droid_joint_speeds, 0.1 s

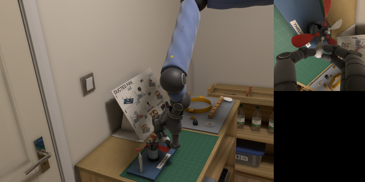R joints 92 15 -128 108 -73 -32 -139, 717 -117 89, 39 -29 -88, 72 -50 48, 15, tips 0 -21 159, 15 18 160, -15 17 161. Torso joints 930. Base. Camera 359 820 705, 42 -84 -35, -91 -41 -10

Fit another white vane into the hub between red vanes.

[0.01, 0.01, 0.00, 0.01, 0.00, 0.00, 0.00, 0.91, 0.000, -0.020, 0.005, 0.000, 0.026, 0.000, 0.000, 0.020, 0.005, 0.000, 0.000, 0.000, 0.00]
